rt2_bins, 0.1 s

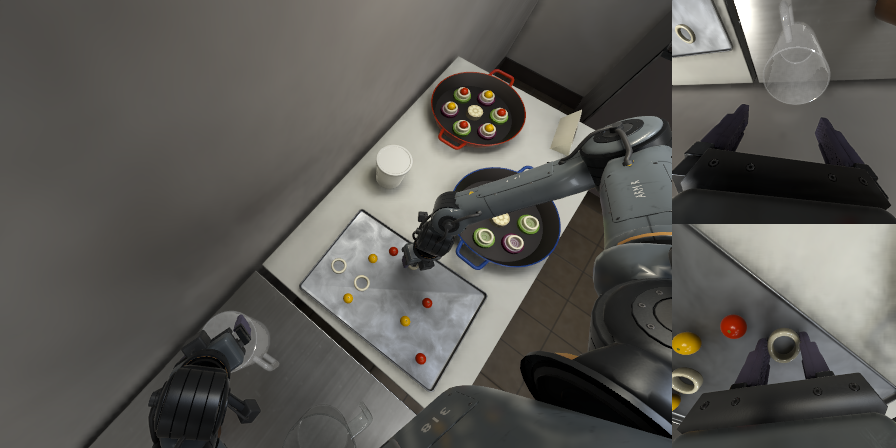R 258 -351 1019, 0 0 -100, -42 -91 0, 42. L 335 144 1291, 42 0 -91, 0 100 0, 94. Base. Head -35 69. Camera 206 -32 1893, 30 -21 -93, -57 -82 0

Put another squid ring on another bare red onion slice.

0 128 128 128 128 128 128 145 128 128 128 128 128 128 0 128 128 128 128 128
